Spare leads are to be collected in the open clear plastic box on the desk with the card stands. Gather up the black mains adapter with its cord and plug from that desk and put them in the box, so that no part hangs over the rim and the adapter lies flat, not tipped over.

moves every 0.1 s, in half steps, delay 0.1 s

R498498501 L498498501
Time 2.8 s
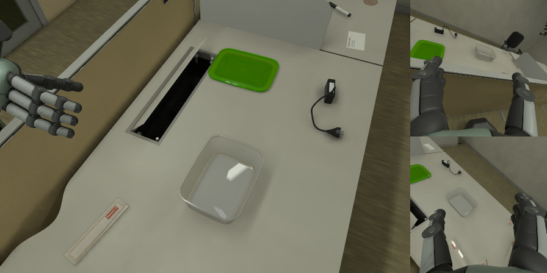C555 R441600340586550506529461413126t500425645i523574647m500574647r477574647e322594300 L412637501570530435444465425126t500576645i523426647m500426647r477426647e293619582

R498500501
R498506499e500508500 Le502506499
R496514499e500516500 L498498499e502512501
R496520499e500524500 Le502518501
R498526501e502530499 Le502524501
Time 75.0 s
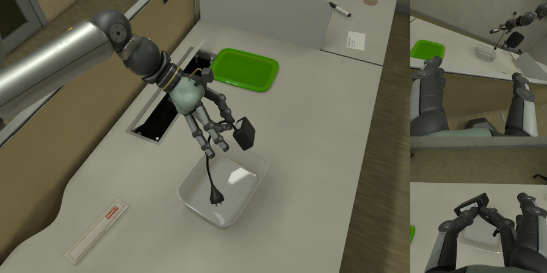C555 R511639358575561474468500405000t500491645i523577645m500508648r477582644e399600330 L412637501570530435444465425126t500576645i523426647m500426647r477426647e297637582

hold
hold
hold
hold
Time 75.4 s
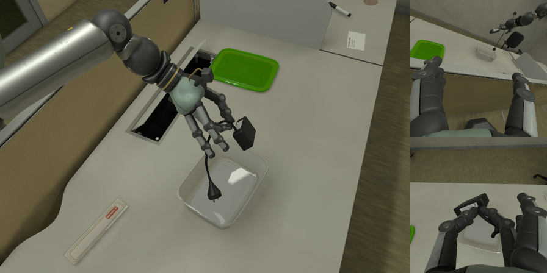C555 R511639358575561475468500405000t500491645i523577645m500508648r477582644e399600330 L412637501570530435444465425126t500576645i523426647m500426647r477426647e297637582

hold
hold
R496498501
R499504502501502502500
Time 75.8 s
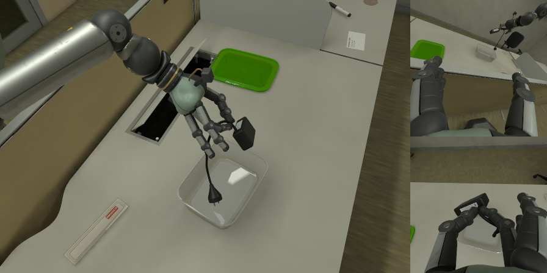C555 R511639358575561474468500405000t500491645i523577645m500508648r477582644e399600330 L412637501570530435444465425126t500576645i523426647m500426647r477426647e297637582

R501512504503502503500
R504522505504502507500
R505530505503504510500
R507536509503506512500
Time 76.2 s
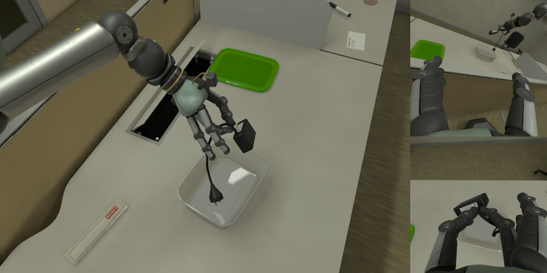C555 R512644358572565475467500406000t500491645i523577645m500508648r477582644e401600332 L412637501570530435445465425126t500576645i523426647m500426647r477426647e297637582

R505542509506506513500
R504544507506504515500
R504542505506504515500
R501544502506504515500
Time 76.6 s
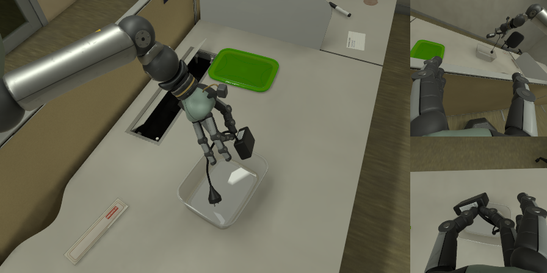C555 R514654360564573475463500407000t500491645i523577645m500508648r477582644e406601337 L412637501570530435445465425126t500576645i523426647m500426647r477426647e297637582

R501546502507504517500
R500548500507504517500
R499548502507504517500
R496548501506504515500
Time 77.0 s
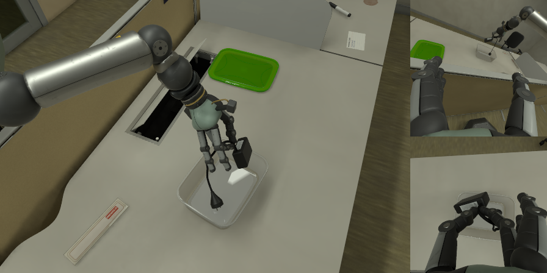C555 R515665360553582477460500408000t500491645i523577645m500508648r477582644e410603343 L412637501570530435445465425126t500576645i523426647m500426647r477426647e297637582

R496548501508504514500
R496548501508504514500
R494548502506502515500
R492550500506502515500
